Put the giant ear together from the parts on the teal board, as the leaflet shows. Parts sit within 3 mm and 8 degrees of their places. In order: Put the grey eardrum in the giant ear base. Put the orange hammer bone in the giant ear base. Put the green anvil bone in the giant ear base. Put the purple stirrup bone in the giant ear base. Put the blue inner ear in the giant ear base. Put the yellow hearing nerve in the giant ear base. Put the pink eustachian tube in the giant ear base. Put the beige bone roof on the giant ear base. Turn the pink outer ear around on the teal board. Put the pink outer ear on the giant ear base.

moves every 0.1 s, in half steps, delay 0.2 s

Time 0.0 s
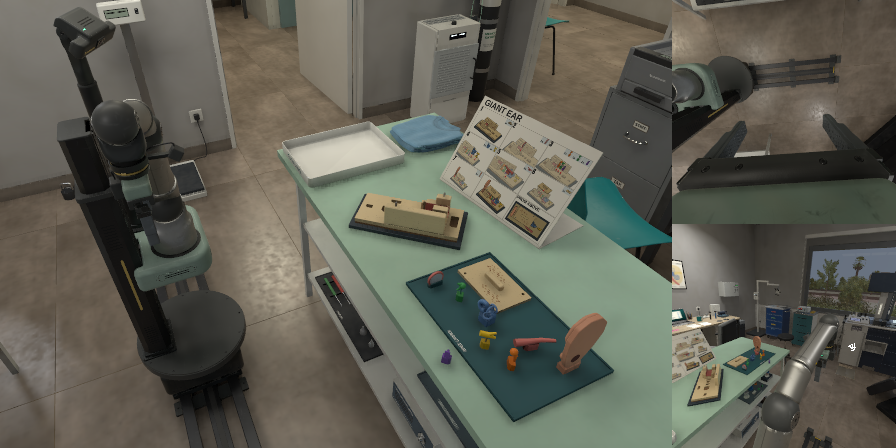C539 R400655444500600500541500409110e376641519

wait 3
Re498490507
R500502500
Re497480511
Re497474513
Re495470514
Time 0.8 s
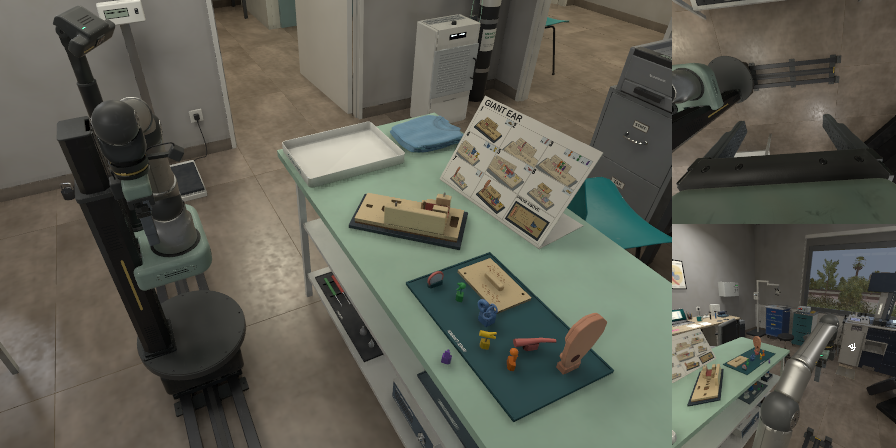C539 R400655444500600500541500409110e376639520

Re495472514
Re495470514
Re495466514
Re495462514
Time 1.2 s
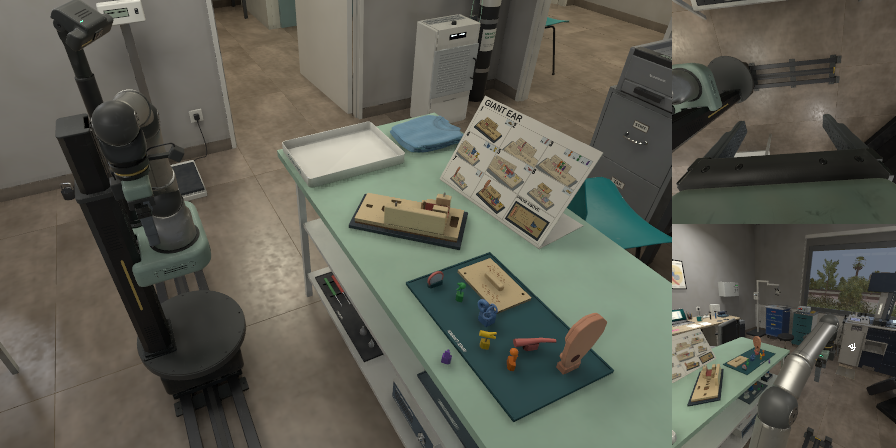C539 R400656444500600500541500409110e375632523

Re495460514
Re495460514
Re495458512
Re495456512
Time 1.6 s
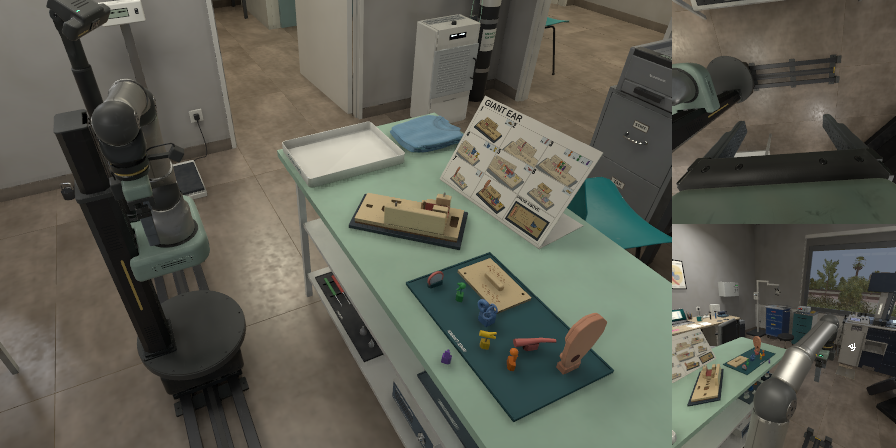C539 R400656444500600500541500409110e374625525

Re497456511
Re496456509
Re496456507
Re498458507
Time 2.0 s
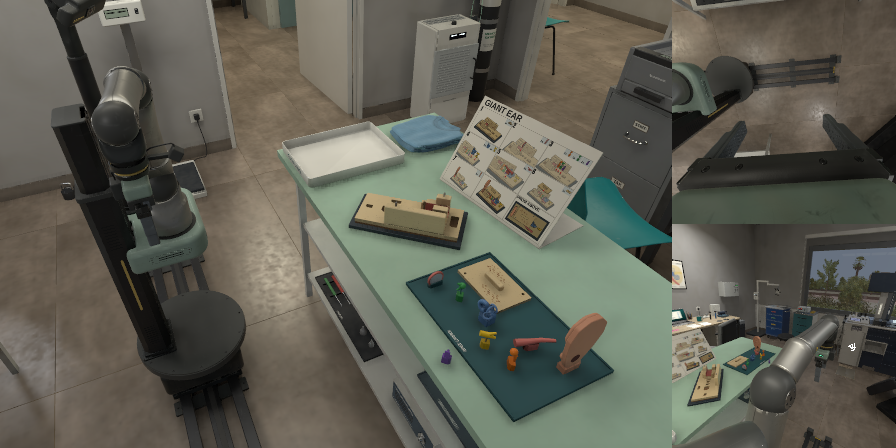C539 R400656444500600500541500409110e373613528

Re499458504
Re499458504
Re499458502
Re499458502
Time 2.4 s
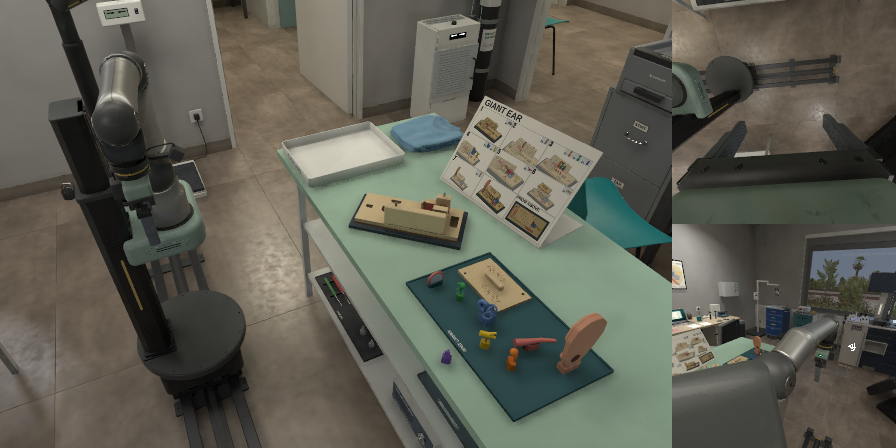C539 R400656444500600500541500409110e372604530

Re500458502
Re500460500
Re500462500
Re502462500
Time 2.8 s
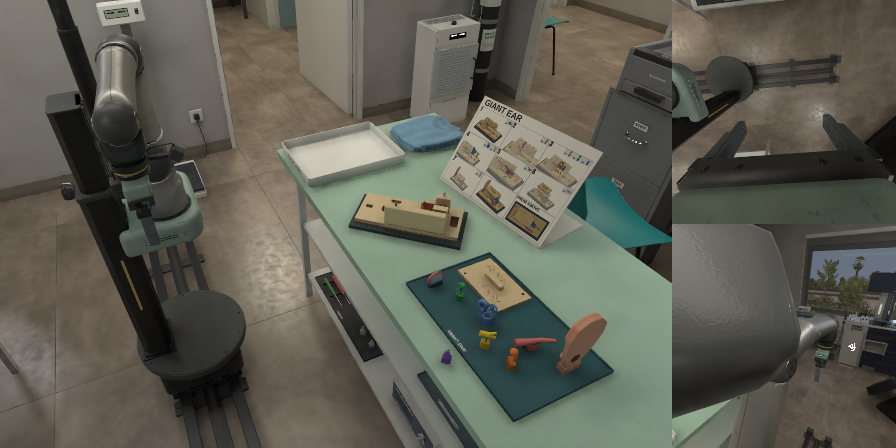C539 R400656444500600500541500409110e372595530

Re501462498
Re501462498
Re503462497
Re503462495
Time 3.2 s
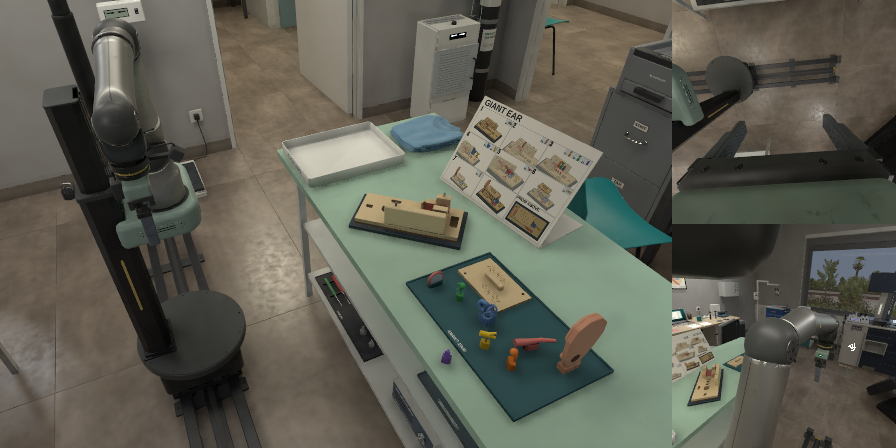C539 R400656444500600500541500409110e373586529

Re503462495
Re504462493
Re504462493
Re502468493
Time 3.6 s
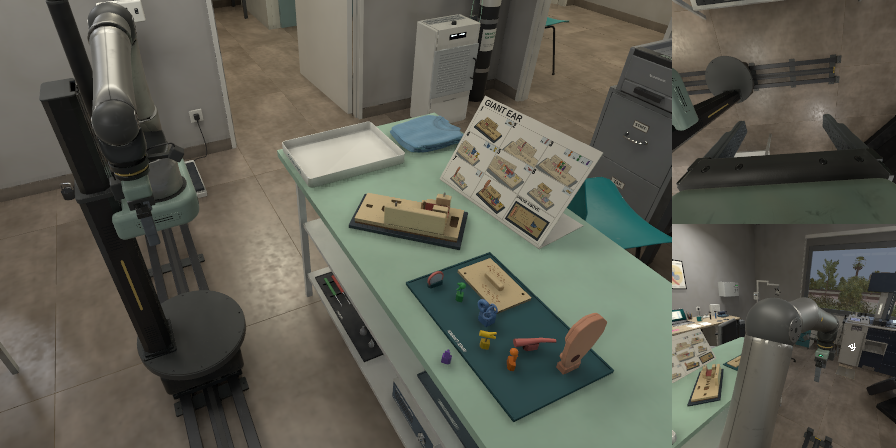C539 R400656444500600500540500409110e373580528

Re503474495
R500498500e503478495
Re503480495
Re503484495
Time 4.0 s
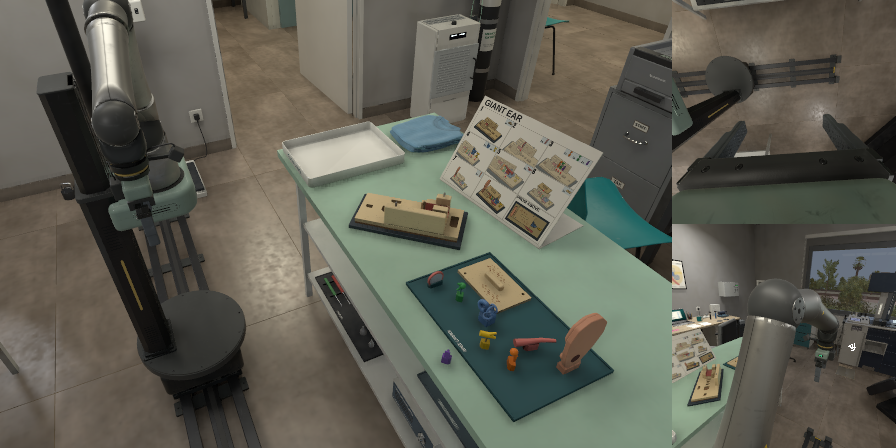C539 R400656444500600500540500409110e374572527

Re501486498
hold
R500498500e501492498
Re501492498
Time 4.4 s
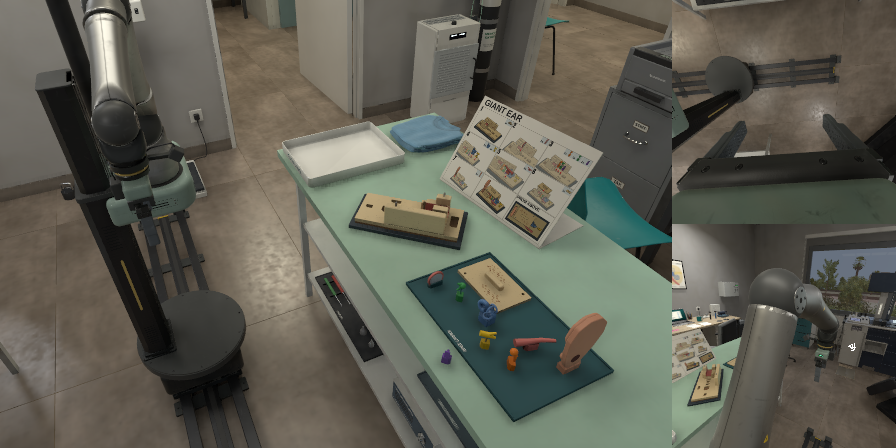C539 R400655444500600500541500409110e375568526

hold
hold
hold
R500486500
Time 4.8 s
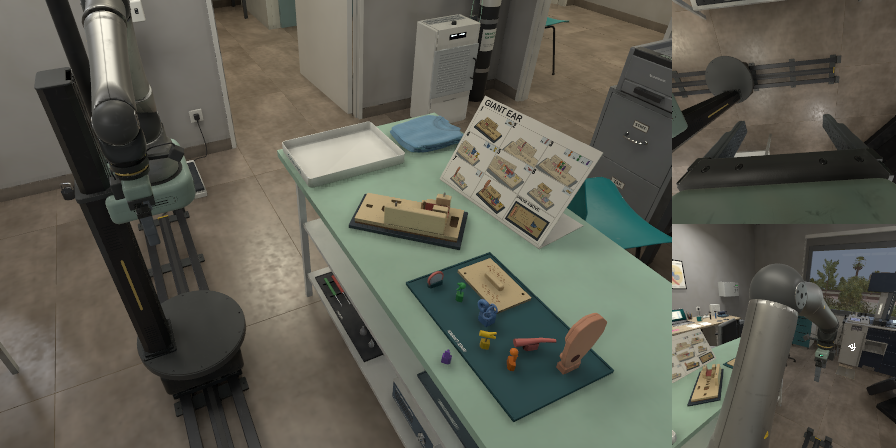C539 R400655444500600500541500409110e375567525

R500468500
R500442500
R500418500
R500396500
